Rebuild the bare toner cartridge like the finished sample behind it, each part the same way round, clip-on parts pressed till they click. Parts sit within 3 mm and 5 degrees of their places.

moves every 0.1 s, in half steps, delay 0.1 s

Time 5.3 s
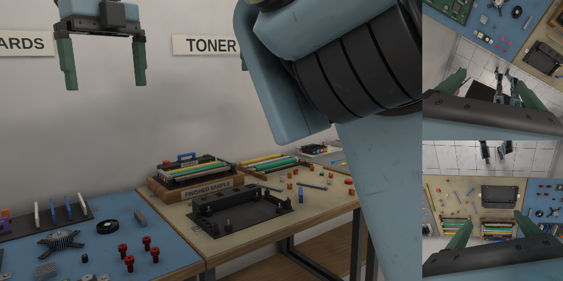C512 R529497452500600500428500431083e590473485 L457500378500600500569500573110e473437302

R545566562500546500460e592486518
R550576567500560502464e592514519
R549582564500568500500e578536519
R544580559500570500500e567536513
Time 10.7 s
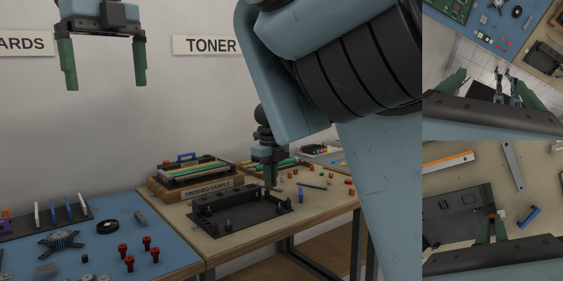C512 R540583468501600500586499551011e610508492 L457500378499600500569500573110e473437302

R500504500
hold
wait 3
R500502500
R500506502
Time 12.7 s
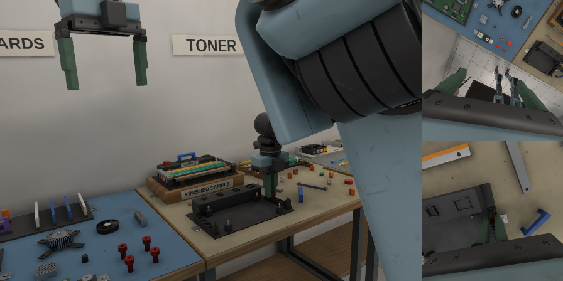C512 R540590468501600500586499551011e609512491 L457500377499600500569500573110e473437302

R502504500
R502502500
hold
R500502500
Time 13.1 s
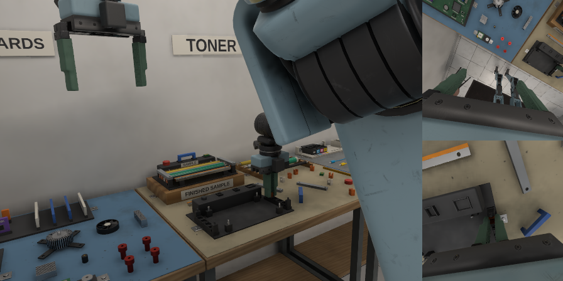C512 R540590468501600500586499551011e609512491 L457500378500600500569500573110e473437302

hold
R500502500500500500515
hold
hold
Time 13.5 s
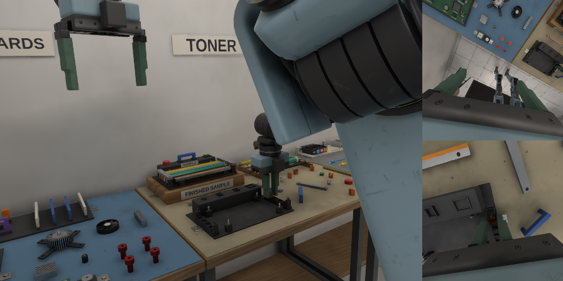C512 R540590468501600500586499551026e609512491 L457500378499600500569500573110e473437302

hold
R500498500
R500484500
R502466502
R509450516500504500500
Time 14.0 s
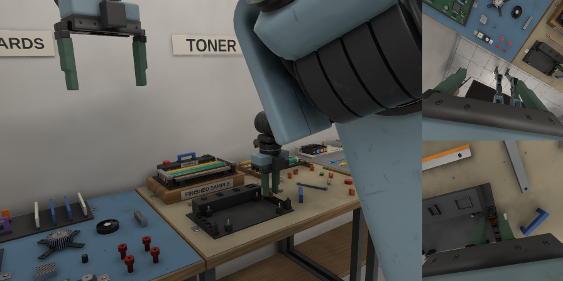C512 R540588468501600500586499551026e609511491 L457500378499600500569500573110e473437302

R520440534500508500500
R536446566500516500500e555462508
R551460595500522500500
R559478609500528500500
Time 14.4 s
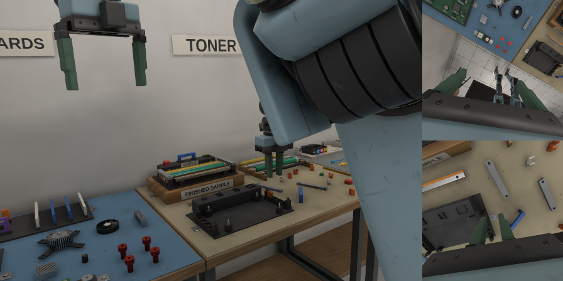C512 R546576479500600500590500543026e617505492 L457500378500600500569500573110e473437302

R560492611500530500500
R561510609500530498500
R557522608500528498500
R551534595500524500500e521502496
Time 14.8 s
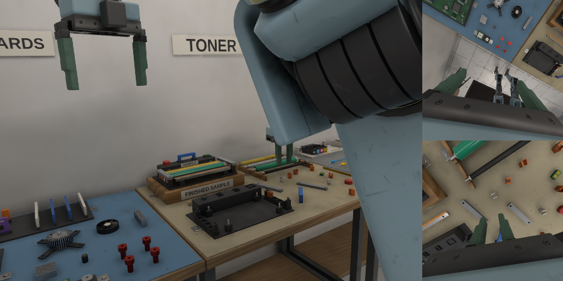C512 R559576503501600500598499522026e632503491 L457500378499600500569500573110e473437302

R541544575500518500500
R527546550502512500500
R515544527502508500500
R506530513
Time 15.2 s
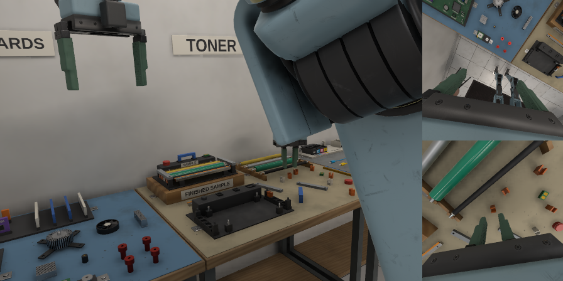C512 R567585518501600500600499509026e634504491 L457500378499600500569500573110e473437302

R501518504
R500510500
hold
hold
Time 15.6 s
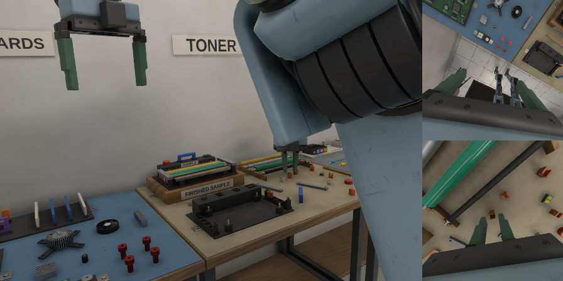C512 R568589519501600500600499508026e634506491 L457500378499600500569500573110e473437302

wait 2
R500512500
R500522500
R500522500
R498514500
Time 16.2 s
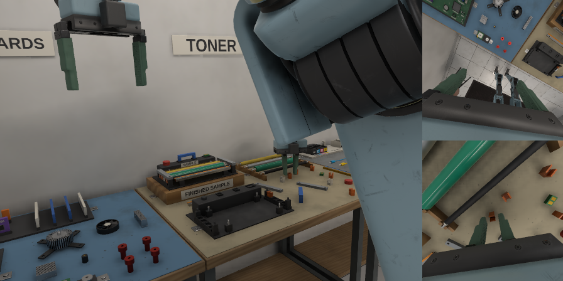C512 R568592519501600500600499508026e633507491 L457500378499600500569500573110e473437302

hold
R500502500
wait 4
R500500500500500500474
hold
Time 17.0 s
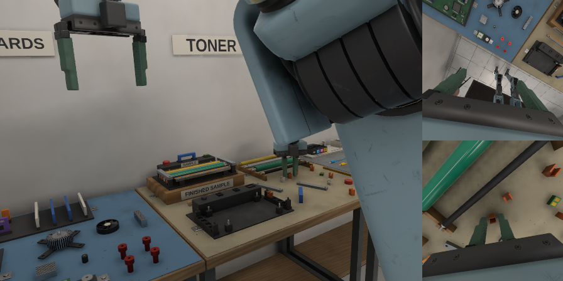C512 R568593519501600500600499509026e632508491 L457500378499600500569500573110e473437302

hold
hold
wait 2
R500492500
R500478498
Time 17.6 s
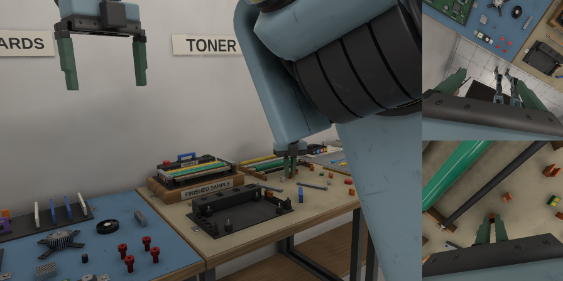C512 R568593519501600500600499508011e632508491 L457500378499600500569500573110e473437302

R493468484500498500500
R483462460500494500500
R472462436500486500500
R460468411498478500500
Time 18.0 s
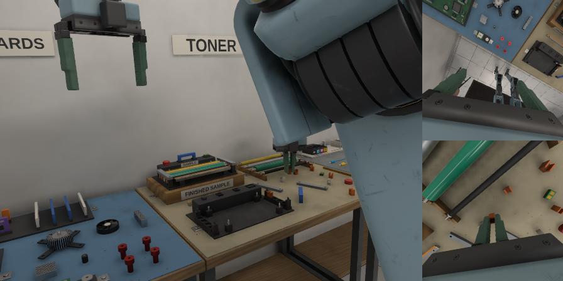C512 R566587514501600501599499511011e634506491 L457500378499600500569500573110e473437302

R452476397498474500500e475492505
R451482395500472500500e464492507
R451488393500470500500
R453494391498470500500
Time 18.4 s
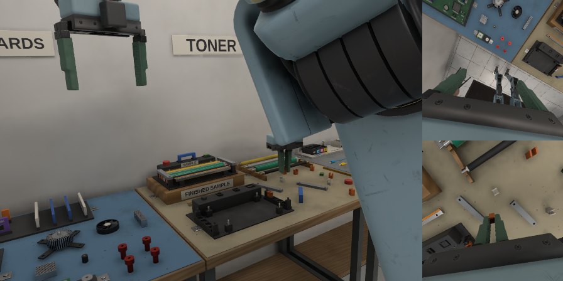C512 R556581493500600501596500529011e629504492 L457500378499600500569500573110e473437302

R456496398498474500500
R460504409500480500500
R467510427500486500500
R476516447498492500500
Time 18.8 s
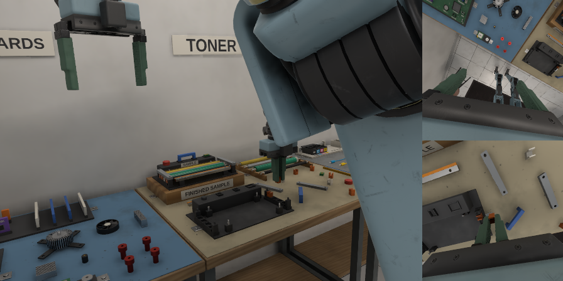C512 R546580471501600500588499547011e617507492 L457500378499600500569500573110e473437302

R486518469498496500500e472506497
R494516489
R498510500
hold
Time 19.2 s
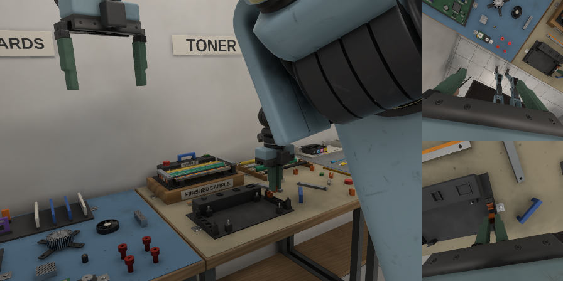C512 R542584463501600500586499551011e611508492 L457500378499600500569500573110e473437302

hold
R500500500
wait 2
R500502500
R500504500502500500500
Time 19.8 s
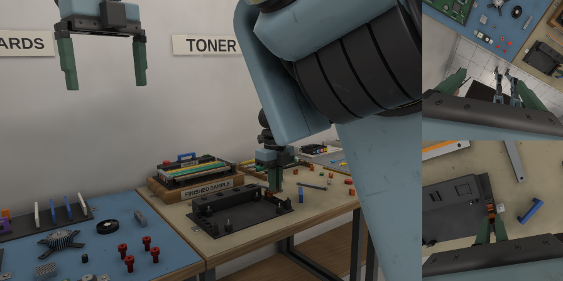C512 R542585463501600500586499551011e611509492 L457500378499600500569500573110e473437302

R500514502
R500522500
R500522500
R500518500
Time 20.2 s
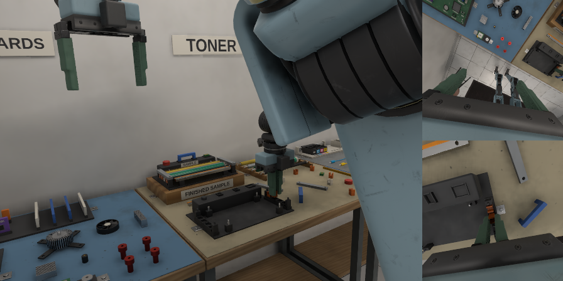C512 R542588464501600500586499551011e610510491 L457500378499600500569500573110e473437302

R500510500
R500504500
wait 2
R500512500
R500518500
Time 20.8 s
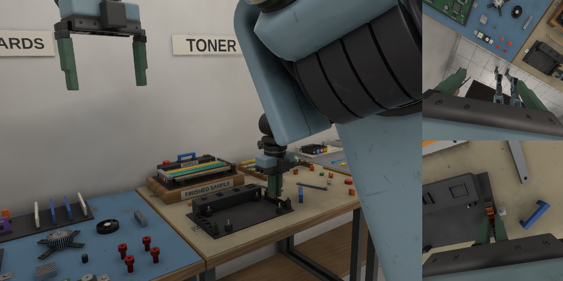C512 R542589464501600501586499551011e610511491 L457500378499600500569500573110e473437302

R500520500
R500520500
R500512500
R502504500
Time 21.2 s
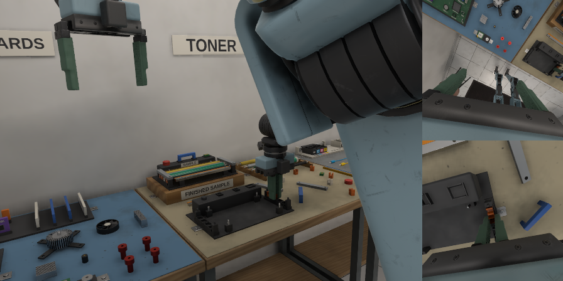C512 R542590464500600501586499551011e610512491 L457500377499600500569500573110e473437302

R500502500
hold
R500502500
hold
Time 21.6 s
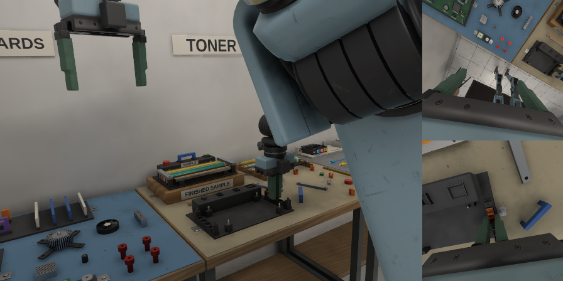C512 R542590464501600501586499551011e610512491 L457500378499600500569500573110e473437302

R500502500500500500515
hold
hold
hold
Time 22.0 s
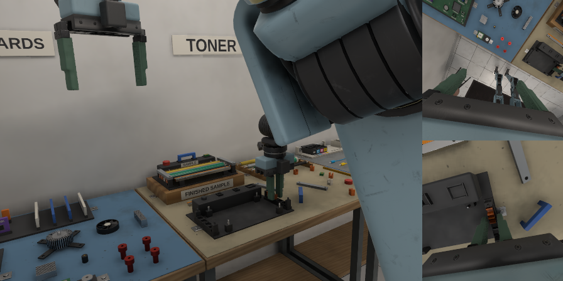C512 R542590464501600501586499551026e610512491 L457500378499600500569500573110e473437302

R500496500
R500484500
R504472501
R528466503500502500500
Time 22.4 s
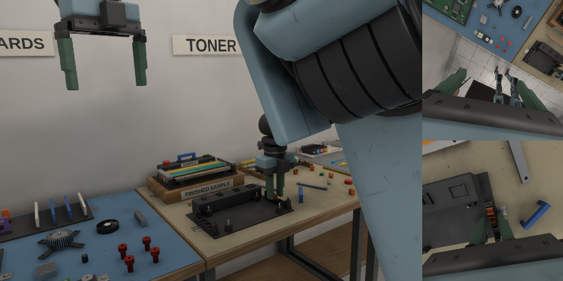C512 R542589464501600501586499551026e610511491 L457500378499600500569500573110e473437302

R557466511500506500500
R588476517500514500500
R612488521500520500500e617476494
R622496523500524500500
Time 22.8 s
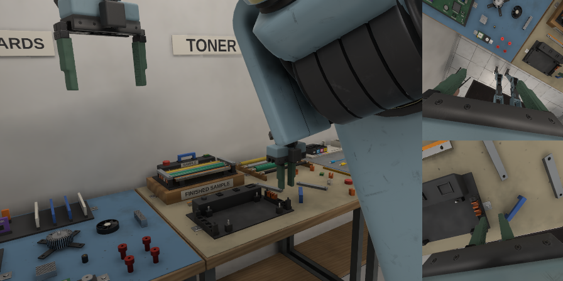C512 R554582466500600501589499546026e623508492 L457500378500600500569500573110e473437302

R620500523500526500500
R620506521498526500500
R618508522498524500500
R606512520500520498500
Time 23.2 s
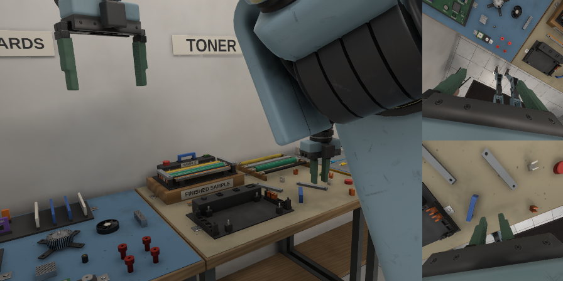C512 R581582470500600500596500528026e652503485 L457500378500600500569500573110e473437302

R590516517500516498500
R569518513500510500500
R549520509500506500500
R528520505
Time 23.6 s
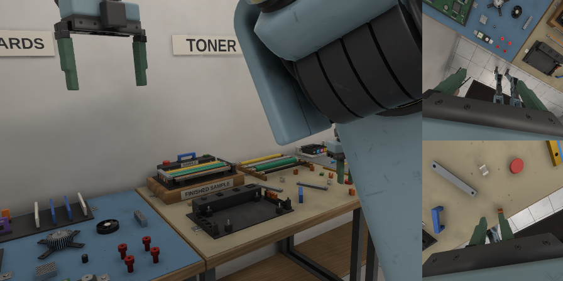C512 R601585474500600500599500516026e671498474 L457500378500600500569500573110e473437302

R509514504
R502508502
hold
hold
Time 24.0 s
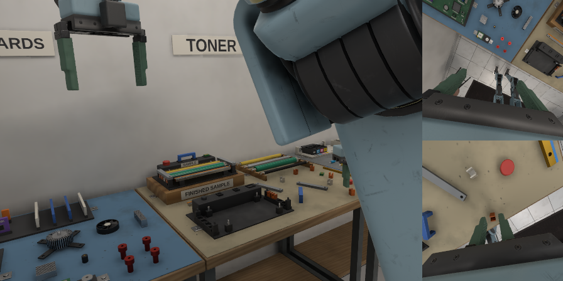C512 R604588474500600500599500515026e673498472 L457500378499600500569500573110e473437302

hold
hold
R498512500500504500500
R498524498498508500500
R500524498498506500500
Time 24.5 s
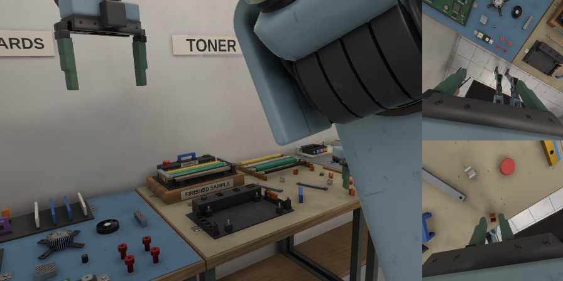C512 R604590474500600500599500513026e672498472 L457500378499600500569500573110e473437302

R500514500
R500506500
R500502500
hold
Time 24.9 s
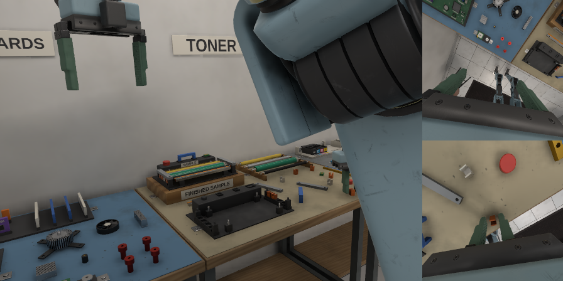C512 R604593474501600499599500511026e671499474 L457500378499600500569500573110e473437302

hold
R500500500500500500474
hold
hold
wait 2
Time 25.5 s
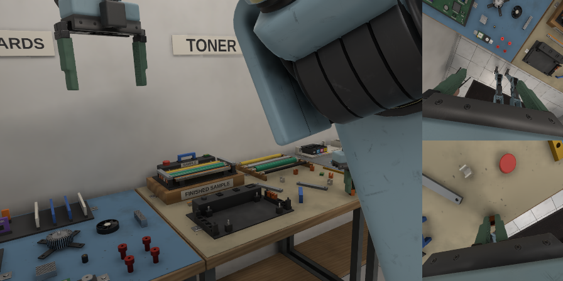C512 R604593474501600499599500511011e671499474 L457500378499600500569500573110e473437302

hold
R500492500
R498478500
R485466495500498500500
R462460487500494500500
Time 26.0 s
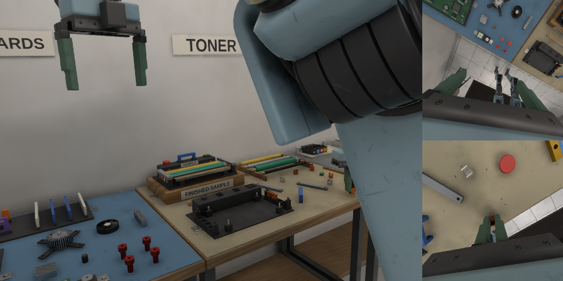C512 R604591474500600499599500511011e671499473 L457500378499600500569500573110e473437302

R431458477500486500500
R404464470500480500500e416516555
R389472465500474500500e390518563
R385476464500472500500e375518558
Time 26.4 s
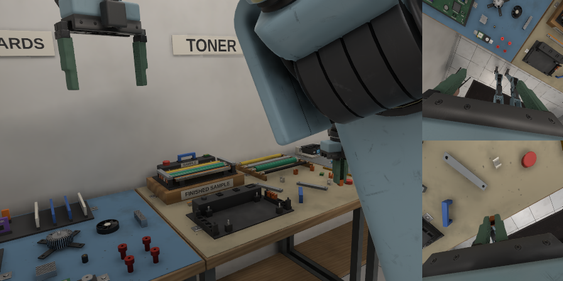C512 R590582470500600499598500521011e661501480 L457500378499600500569500573110e473437302

R385486460500472500500e369518546
R383490460500472500500e365516535
R391496463500474500500e372514521
R402504467500480500500e388514509
